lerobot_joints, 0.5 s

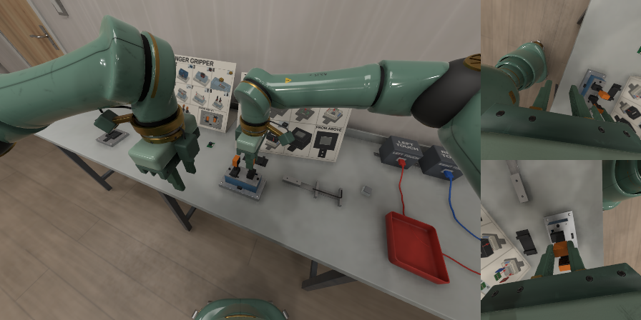R joints 110 16 -103 92 -110 95 160, 493 -34 140, 1 0 -100, -92 40 -1, 25. L joints 101 35 -72 126 148 -131 32, 374 116 228, 1 -1 -100, 95 -32 1, 35. Torso joints 272. Base. Head 0 48. Camera 172 0 504, 67 0 -75, 0 -100 0
{"right_j1.pos": 110.3, "right_j2.pos": 15.9, "right_j3.pos": -103.1, "right_j4.pos": 92.5, "right_j5.pos": -109.8, "right_j6.pos": 95.2, "right_j7.pos": 159.7, "right_grip.pos": 23, "left_j1.pos": 100.7, "left_j2.pos": 34.5, "left_j3.pos": -72.4, "left_j4.pos": 126.0, "left_j5.pos": 147.9, "left_j6.pos": -130.8, "left_j7.pos": 31.8, "left_grip.pos": 32, "t1.pos": 271.6, "forward.pos": 0.0, "left.pos": 0.0, "turn_left.pos": 0.0, "pan.pos": -0.1, "tilt.pos": 48.2}

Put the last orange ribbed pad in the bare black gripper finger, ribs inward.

{"right_j1.pos": 108.8, "right_j2.pos": 15.8, "right_j3.pos": -103.7, "right_j4.pos": 92.2, "right_j5.pos": -110.6, "right_j6.pos": 94.0, "right_j7.pos": 160.3, "right_grip.pos": 0, "left_j1.pos": 100.7, "left_j2.pos": 34.5, "left_j3.pos": -72.4, "left_j4.pos": 126.0, "left_j5.pos": 147.9, "left_j6.pos": -130.8, "left_j7.pos": 31.8, "left_grip.pos": 32, "t1.pos": 271.6, "forward.pos": -0.2, "left.pos": 0.1, "turn_left.pos": 0.0, "pan.pos": 0.0, "tilt.pos": 48.2}
